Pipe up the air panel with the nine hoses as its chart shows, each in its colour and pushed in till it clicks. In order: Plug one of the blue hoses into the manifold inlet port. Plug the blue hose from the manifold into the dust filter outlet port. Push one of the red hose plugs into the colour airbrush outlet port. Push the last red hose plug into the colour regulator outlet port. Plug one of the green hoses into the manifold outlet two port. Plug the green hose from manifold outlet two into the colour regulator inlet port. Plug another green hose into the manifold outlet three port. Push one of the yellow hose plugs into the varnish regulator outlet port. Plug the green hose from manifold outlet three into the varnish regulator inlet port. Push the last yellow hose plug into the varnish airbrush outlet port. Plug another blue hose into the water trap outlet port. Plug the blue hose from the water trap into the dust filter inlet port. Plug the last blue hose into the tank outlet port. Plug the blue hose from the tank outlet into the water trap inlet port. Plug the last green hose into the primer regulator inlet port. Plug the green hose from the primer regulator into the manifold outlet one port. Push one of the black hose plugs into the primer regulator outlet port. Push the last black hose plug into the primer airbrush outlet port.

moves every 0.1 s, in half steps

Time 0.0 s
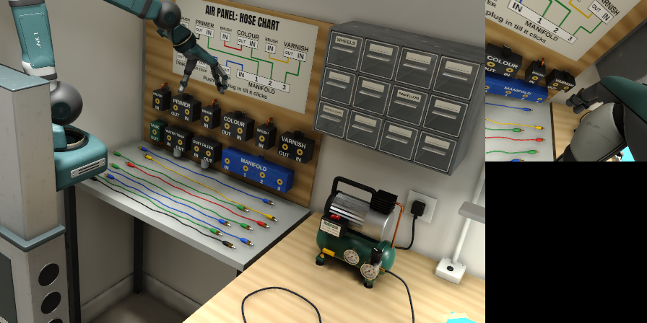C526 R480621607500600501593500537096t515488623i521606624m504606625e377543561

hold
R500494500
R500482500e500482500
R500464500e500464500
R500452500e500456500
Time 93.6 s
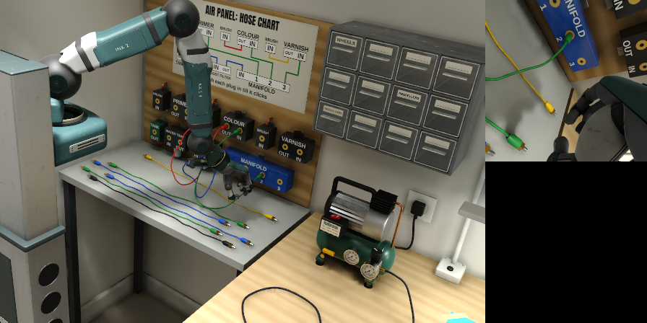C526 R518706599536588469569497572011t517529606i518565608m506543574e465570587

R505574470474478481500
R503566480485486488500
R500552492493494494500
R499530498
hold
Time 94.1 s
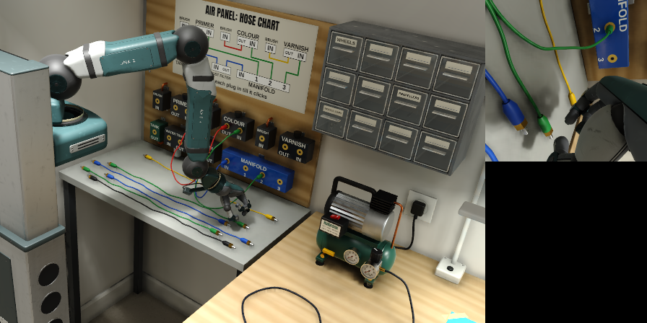C526 R519719595545582464562500579011t517529606i518565608m506543574e472586587

R500500500
hold
R501504502
R507522506500498500500
R510538511
R508538508500498500500
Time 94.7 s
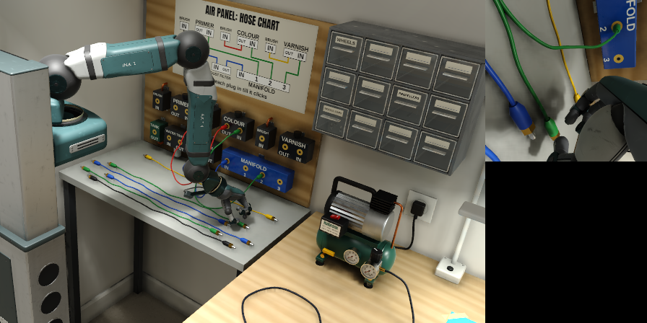C526 R520724596546582464561500579011t517529606i518565608m506543574e473590588

R503530503
R500518502
hold
hold
Rt500505500i500495500
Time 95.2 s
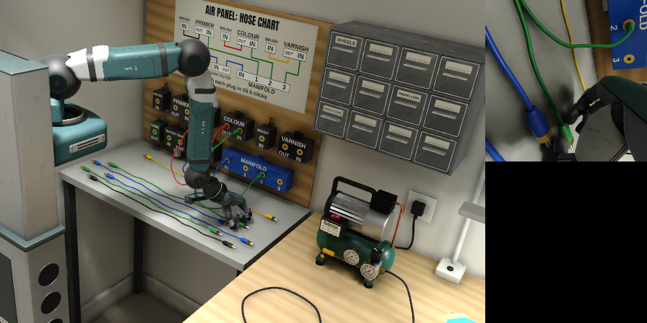C526 R521728597546581465561500579011t517529606i518565608m506543574e474595589

hold
hold
Ri500495500
Rt500501500
Rt500499500i500498500
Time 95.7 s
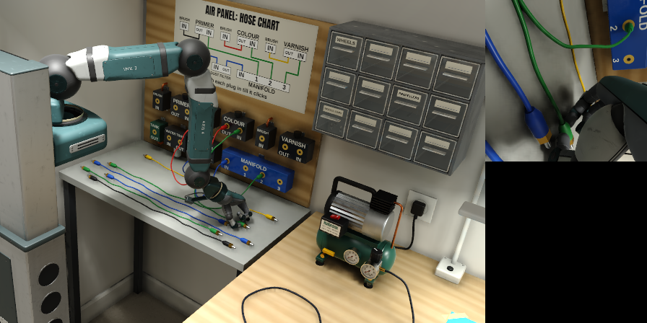C526 R521728597546581465561500579003t517533606i518559608m507543574e473595589

Rt500500499i500499499
Rt501503498i501496498m500500497
Rt501506497i501494497
Rm500500497
Rt501506498i501494498m500500497
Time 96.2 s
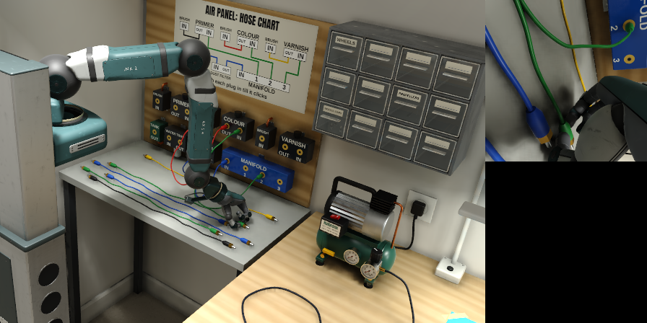C526 R521728597546581465561500579002t518534605i518559607m507543571e473595589

Rm500500497
Rm500500497
R500496498t500507497i501493497m500500497
R502468500498498500500
R505440505492492500500t500506497i501494497m500500497
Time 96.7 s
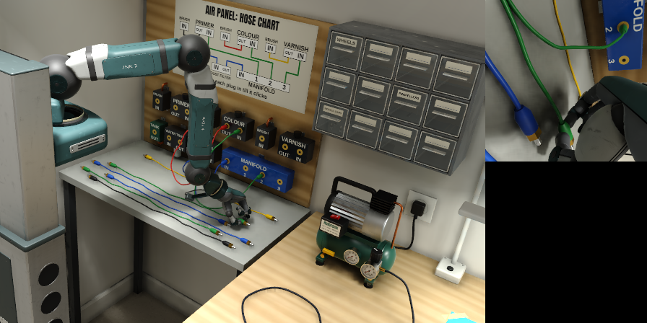C526 R521723597547581464560501580002t518534606i518558608m507543566e473592589

R509438515482480499500t500503498i501496498m500500497
R515450522471470501500t500503499m500501498
R518470525467464502500
R518486525465460501500
R518492527465460499500t501504498
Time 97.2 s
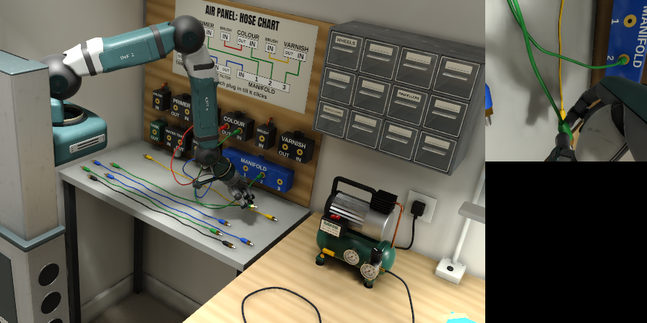C526 R525713602557571459536524590003t518534606i519558608m507544564e469581592

R518492527465460499500t501505498i501495498
R518492527465458499500i501494497m500501499
R518492527467458500500t500506497
R518492527467458500500t500507497i501493497
R518492525467458500500
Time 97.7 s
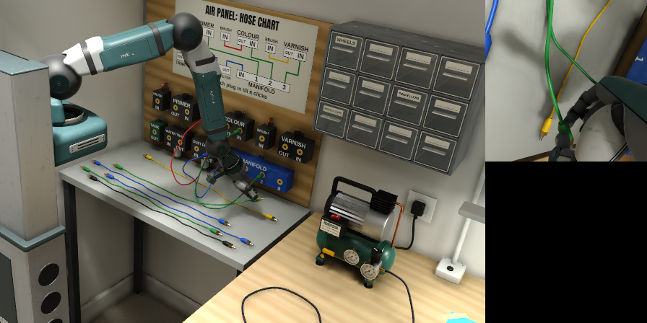C526 R531711611575556465497556583003t518534606i519558608m507545563e467580595

R518492525469458500500i501493496
R518492525469458500500t501507497
R518492525469456500500
R519492523471456501500
R521490524471456501500
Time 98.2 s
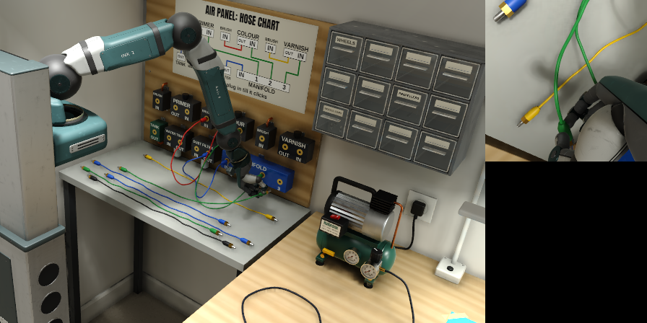C526 R537708618586549484467576556003t518534606i518558608m507545563e466580598

R524490529473456499500
R526494536479464501500
R529498540485472500500
R529502540492482500500
R526504536498492500500t500506498i501494497
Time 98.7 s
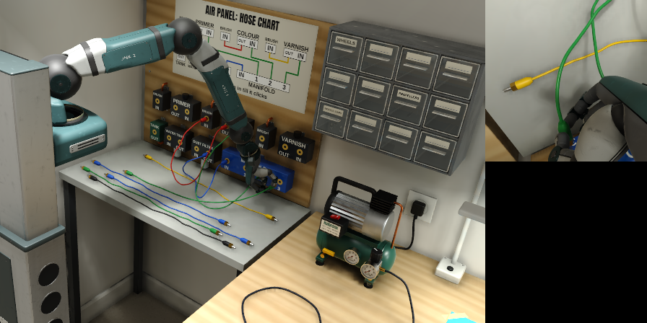C526 R544707628588548500455583533003t518534606i518558608m507545563e466584601

R515502522500496500500t500505498i501495497
Rt500503499i501497498
R500500502i501496498m500499501
hold
Rm500499502
hold
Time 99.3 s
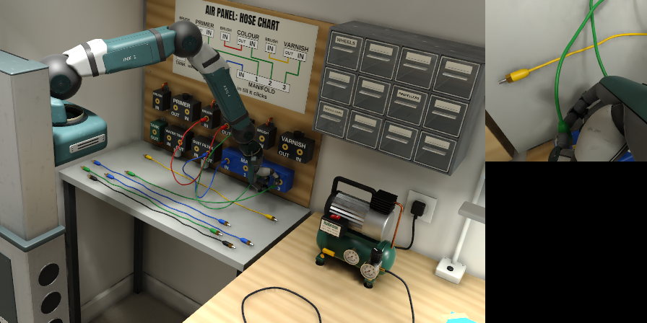C526 R546707631588548501455583532003t518534606i519558608m507544564e466586602

R500500502500498498500
R502500507499494496500
R504500509497492495500
R506500510
R506500508
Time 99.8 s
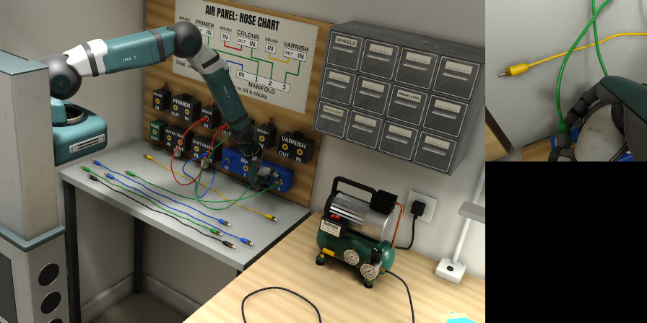C526 R547707632589545504455585529003t518534606i519558608m507544565e466587603

Rt500504498
Rt500505498i500495498
Ri501494498m500501499
Rt500506497i501494497m500501498
R502500500500500500500t501510495i502490495m500500499
